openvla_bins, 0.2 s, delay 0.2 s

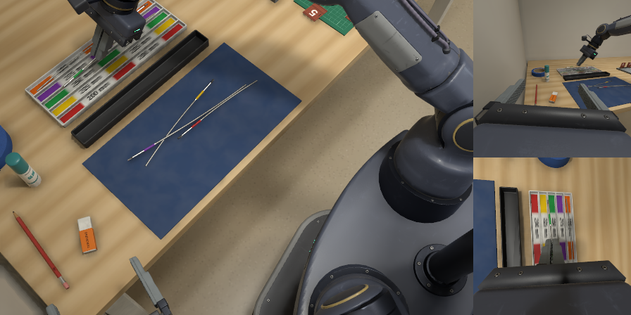R -261 -202 920, -44 54 72, -72 -69 7, 2. L -189 180 656, -55 -72 42, 84 -46 30, 110. Camera 1612, 0 -43 -90

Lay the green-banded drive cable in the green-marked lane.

128 127 129 128 128 128 11 128 128 128 128 128 128 255
